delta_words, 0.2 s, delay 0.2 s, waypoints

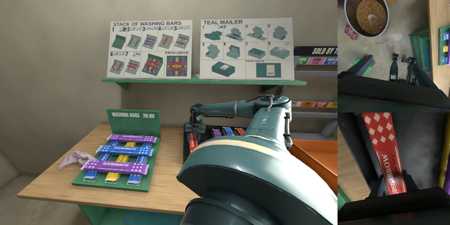R 151 462 550, 0 100 1, 99 1 -13, 47. L -454 147 -53, 0 100 0, 57 0 82, 110. Base. Head -55 26. Camera 507, 0 44 90, 100 0 0

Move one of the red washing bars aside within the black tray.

R down 25 cw 1 close 10 L right 0 B500500500
